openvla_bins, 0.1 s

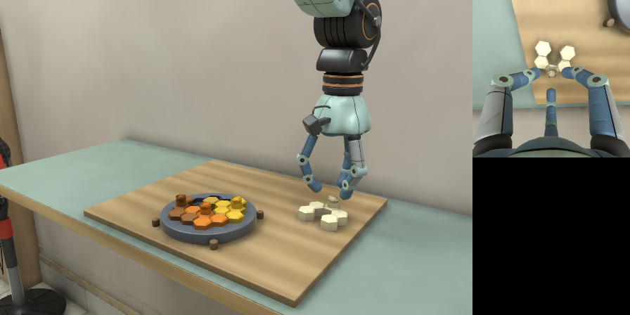R 161 44 640, 0 95 30, -36 -28 89, 39, tips 0 -28 147, 24 14 147, -24 14 147. Camera 303, -1 -95 -30

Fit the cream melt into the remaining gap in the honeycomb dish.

128 129 128 127 128 128 54 128 130 128 126 127 128 130 127 128
